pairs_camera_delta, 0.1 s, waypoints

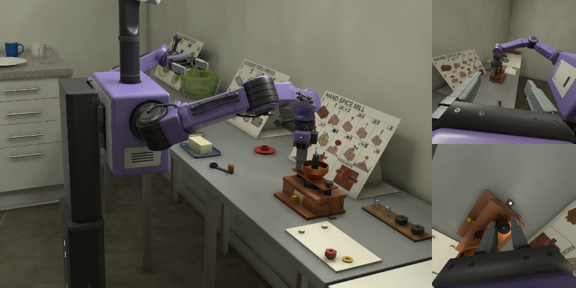R 280 66 1926, -3 95 32, 27 -30 91, 30. L -80 -284 2192, 63 33 -70, -78 24 -58, 94. Base. Camera 784, 3 -95 -32

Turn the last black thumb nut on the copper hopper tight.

R: position x=+0 y=+0 z=-1 rotation rx=+0.1 ry=-5.0 rz=-1.6 | L: position x=+0 y=+0 z=+0 | base forward=+0 left=+0 turn_left=+0.0
